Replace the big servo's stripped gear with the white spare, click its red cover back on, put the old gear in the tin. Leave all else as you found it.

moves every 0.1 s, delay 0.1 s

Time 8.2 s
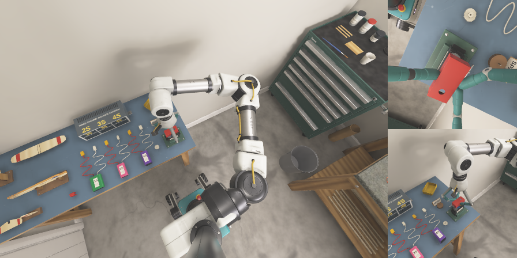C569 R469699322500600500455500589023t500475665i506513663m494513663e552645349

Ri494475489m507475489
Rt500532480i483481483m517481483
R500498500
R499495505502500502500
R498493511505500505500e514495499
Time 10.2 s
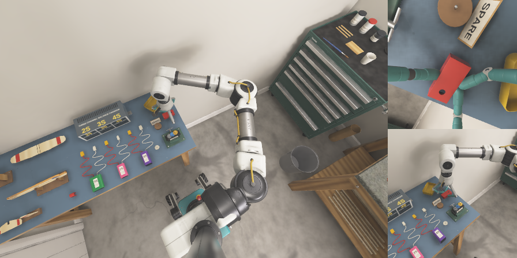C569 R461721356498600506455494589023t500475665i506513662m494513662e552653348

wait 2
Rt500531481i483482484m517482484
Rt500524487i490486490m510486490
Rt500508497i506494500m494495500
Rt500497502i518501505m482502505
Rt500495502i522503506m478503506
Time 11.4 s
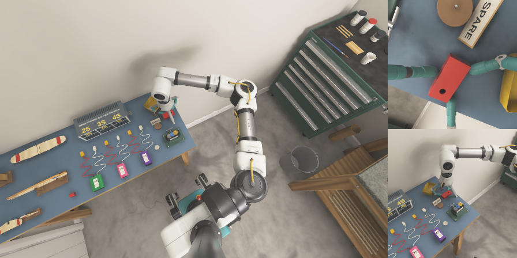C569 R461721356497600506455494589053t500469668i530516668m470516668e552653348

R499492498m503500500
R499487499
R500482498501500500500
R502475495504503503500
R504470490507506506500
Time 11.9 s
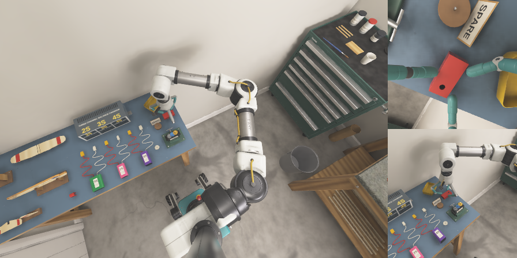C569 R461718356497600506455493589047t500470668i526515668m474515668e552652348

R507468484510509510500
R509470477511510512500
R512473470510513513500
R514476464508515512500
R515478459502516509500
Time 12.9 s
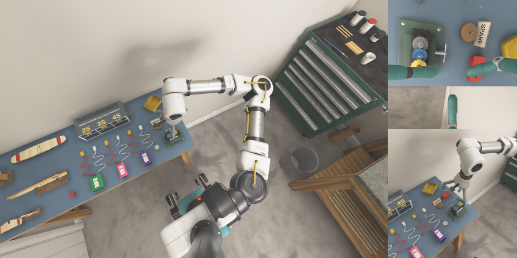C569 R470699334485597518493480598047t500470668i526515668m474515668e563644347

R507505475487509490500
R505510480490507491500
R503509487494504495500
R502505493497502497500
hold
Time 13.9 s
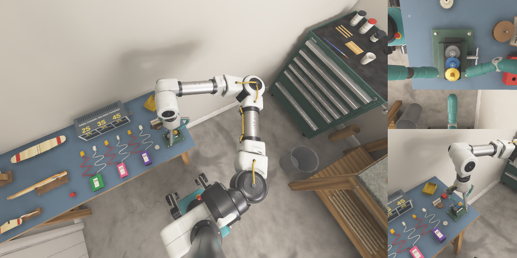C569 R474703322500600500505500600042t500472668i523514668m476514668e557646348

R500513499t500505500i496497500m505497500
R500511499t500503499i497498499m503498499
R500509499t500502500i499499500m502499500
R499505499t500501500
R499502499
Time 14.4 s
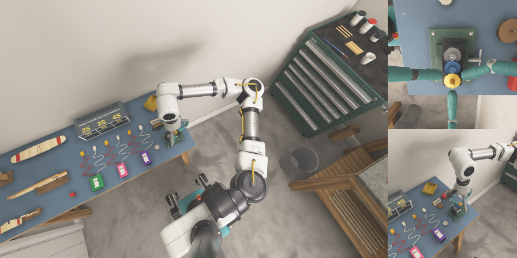C569 R474708323500600500505500600031t500478667i519511667m481511668e557649348

hold
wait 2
Rt500505500i495498500m505497500
hold
Rt500505500i495498500m505497500
Rt500500499i496497500m505497500
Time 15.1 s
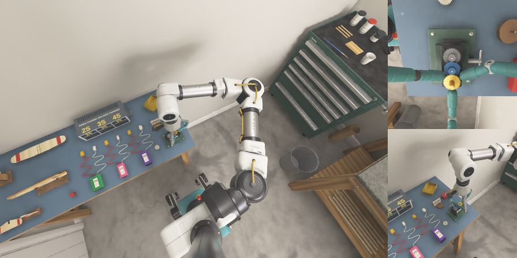C569 R474709323500600500505500600023t500482668i515509668m485509668e557650348

Rt500502499i498498499m502499499
Rt500505497i496497496m504497496
Rt500508496i493496495m507496495
hold
R500497498
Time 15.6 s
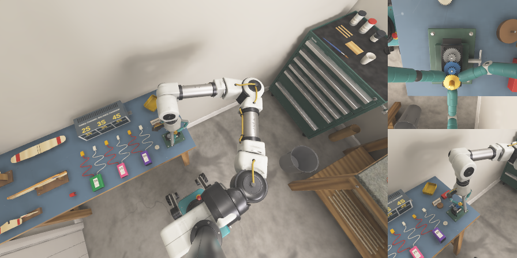C569 R474709323500600500505500600019t500483667i514508667m487508667e557650348

R500494498m506496497
R500491498i494495497
R499488499
R499486499
R499483499
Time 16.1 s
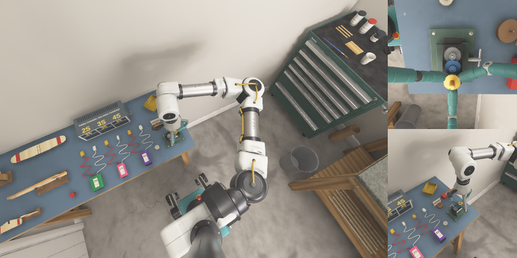C569 R474707322500600500505500600019t500484667i513509667m487508667e557649348

R495482497502499502500
R488482495504497505500
R477486493508494508500
R467494491511491512500
R457506490511488512500e478499501
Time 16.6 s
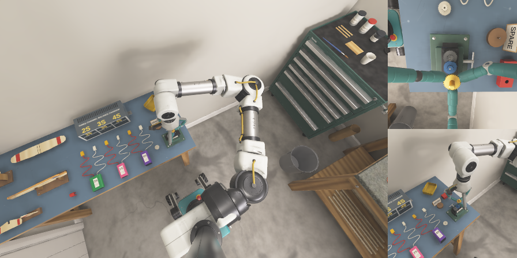C569 R470700322495600504502496600019t500484667i513509667m487508667e555645348

R449518489508485508500
R450528491502484501500
R456535493496484493500i494494496
R468538496492487488500
R479539498491490487500
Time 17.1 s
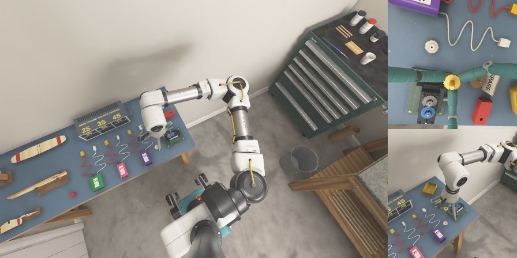C569 R450708319487599510482488598019t500484667i513509667m487508667e539648349

R488533499493493489500
R495524499
R499513499
hold
R500501499
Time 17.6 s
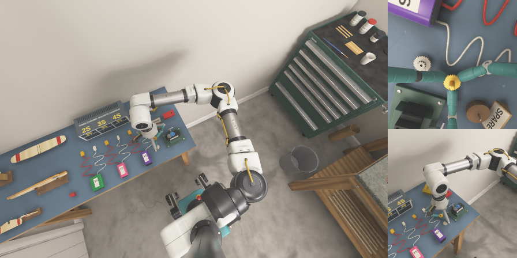C569 R446721318500600500471500596018t500484667i514507666m487507667e529655347

hold
hold
hold
Rt500503499i496498499m503498499
R500499499t500499500i499500500m501500500
Ri501500500m499500500
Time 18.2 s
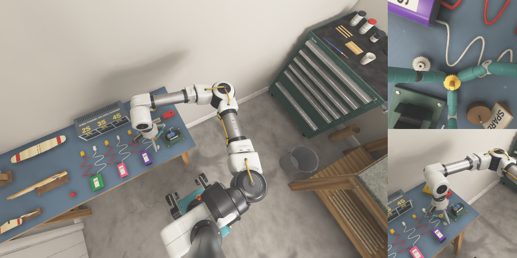C569 R446722318500600500471500596019t500484667i514507667m487508667e529655347

Rt500498500i502501500m499501500
Rm498501499
Rt500497499i502501499m498501499
hold
Rt500499500i502502500m498502500
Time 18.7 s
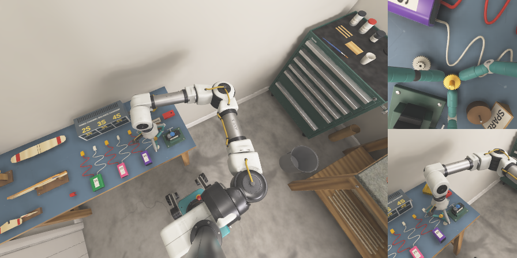C569 R446722319500600500471500596024t500481667i516508667m484509667e529655347

R500497498t500500501m498501501
R500493498
R499486499i500501501
R499480499
R504474499502499502500
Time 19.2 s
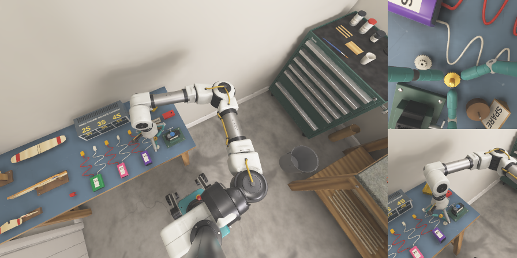C569 R446719319500600500471500596029t500479667i518511667m482510668e529654347

R512469498506497507500
R524466498509495511500
R538465498511492513500
R547469500507491507500
R550476503499490496500
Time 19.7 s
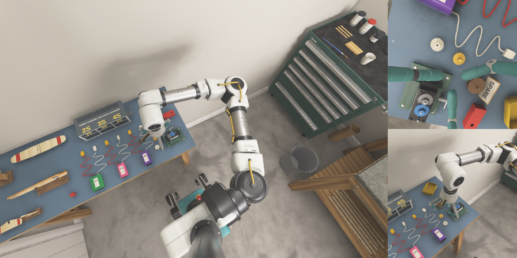C569 R454706319487599510465486593029t500479667i518511668m482510668e540648349

R543488504493492488500
R532502503491493486500
R520508501492496489500
hold
R503502499
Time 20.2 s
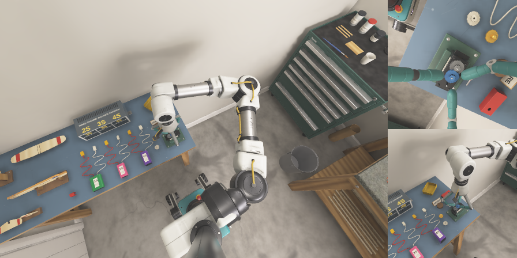C569 R470704320499600501455499589029t500479667i518511668m482510668e552647348

hold
hold
R500499499
hold
hold
R500499499
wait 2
R500503499t500504500i496497500m505498500
R500506499
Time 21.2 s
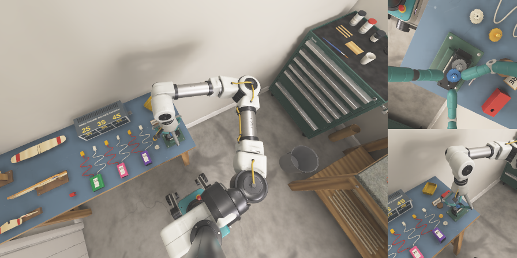C569 R471704320500600500455500589029t500479667i518511668m482510668e553647348

R500508499t500504501i496497500m505497500
R500507499t500501500i498499499m501499499
R499506499t500503498i497498498m503498498
R499505498t500501499i499500499m501499499
Rt500502499i498499499m503498499
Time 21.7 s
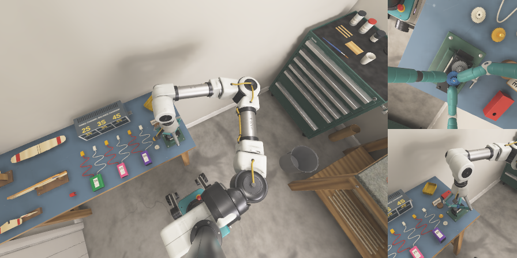C569 R471708320500600500455500589016t500485666i512507666m488507666e553649348

hold
hold
R500499499t500501500i499499500
Rt500500502i501501502m497501502
Ri501501502
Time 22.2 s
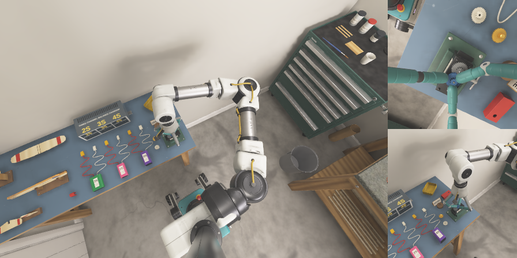C569 R471708320500600500455500589012t500487666i511506666m491506666e553649348

Rm496502503
hold
Rm497501502
Rm497501502
Rt500504500i497498501m502498501
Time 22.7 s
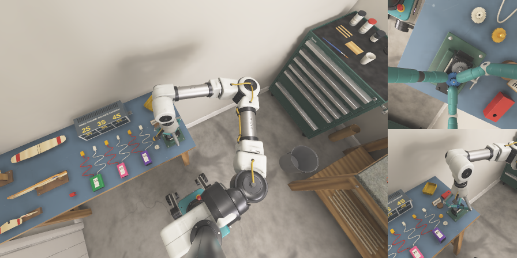C569 R471708320500600500455500589015t500486668i512507667m488507667e553649348

Rt500505500i496498501m504497501
Rt500505500m504497500
Rt500500499i501500500m505497500
Rt500505497i495497497m504497497
Rt500510493i488493492m511493492
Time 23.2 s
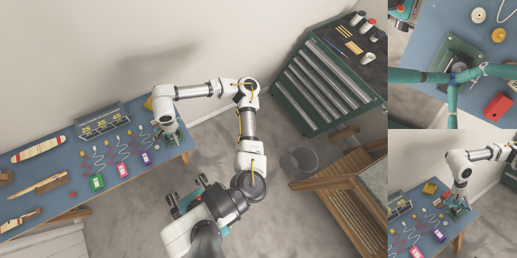C569 R471708320500600500455500589009t500489668i510506668m492505668e553649348

Rt500516490i481490488m516491489
Rt500517489i480489487m517490488
R500499499
R500497499i481489488
R500493499
R500489499t500514492i484491491m514491491
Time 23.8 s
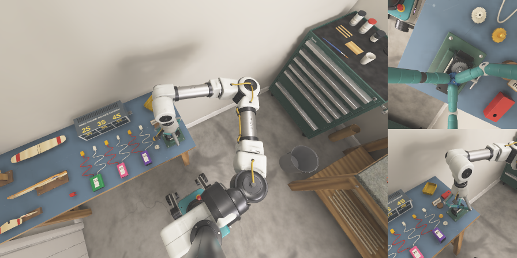C569 R471708320500600500455500589008t500490667i510506667m492505667e553649348

R499486499t500512493i486492492m512493493
R499484499
R498482500501500501500m512493492e503490500
R492481503503501503500e501488500
R485483508506503507500
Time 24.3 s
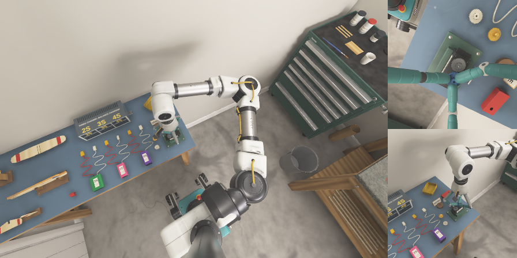C569 R471703320500600500455500589008t500490667i510506667m492505667e553646348

R476490513509505511500
R470497517511506514500
R466504520512508516500
R461509523511509516500
R456514528507511512500
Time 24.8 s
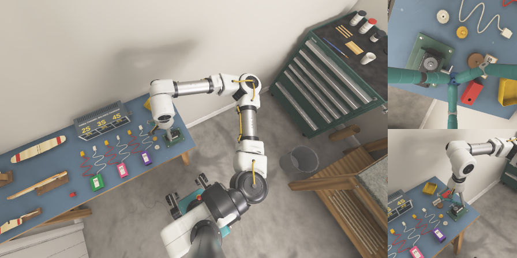C569 R460699328485598513463482591008t500490667i510506667m492505667e552644348

R452518531501511507500i486491492
R451520531495511499500m513493492
R454522529490511493500
R459522526487510488500
R465525522487508487500
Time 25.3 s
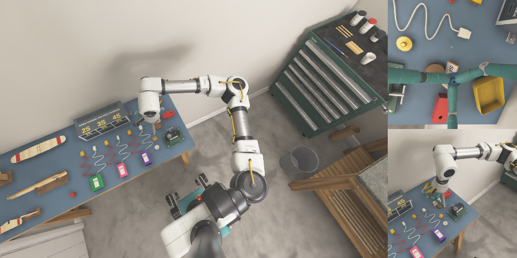C569 R440707341482597516480480596008t500490667i510506667m492505667e538648348

R472528517488506487500
R480528512491505490500
R489522506495503494500
R496515502
hold
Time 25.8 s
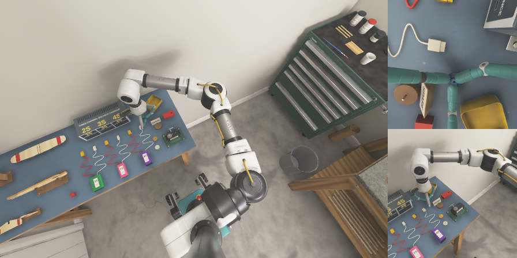C569 R430719348500600500487500599008t500490667i510506667m492505667e519653345

hold
hold
Rt500511493i488492492m511494493
Rt500505497i494496497m505497497
Rt500499500i500500501m500500501
Ri501501500m499501500
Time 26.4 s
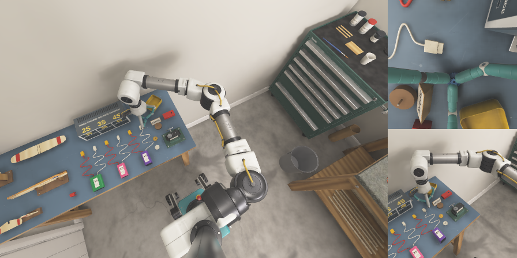C569 R430721348500600500487500599008t500489667i510506667m492505667e519654345

Rt500498500i502501500m498501500
Rt500497501i502502500m498502500
Rt500495500i503502500m496503500
Rt500491500i507504500m492505500
hold
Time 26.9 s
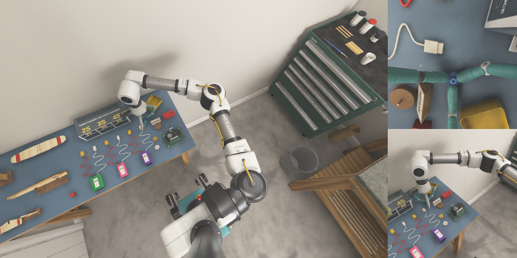C569 R430721348500600500487500599015t500486668i512507667m489507668e519654345

Rt500496500m495502500
hold
R499496499
R500492499
R503484494503498503500
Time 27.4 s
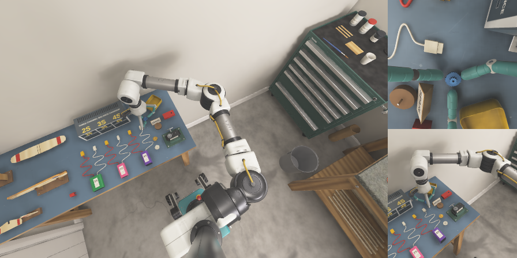C569 R430720348500600500487500599030t500479668i518511667m482510668e519654345

R507477486506496507500
R512476477510493511500
R516480470512491514500
R519486464513489514500
R521489459513487513500
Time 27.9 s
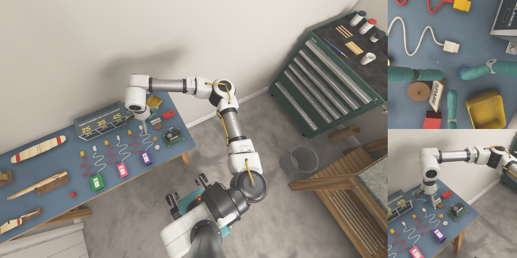C569 R433712341486598512480485597030t500479668i518511667m482510668e528651347

R523492453510485508500
R525495448505482502500
R523499450500483494500
R519502455495484488500
R515504461492487484500
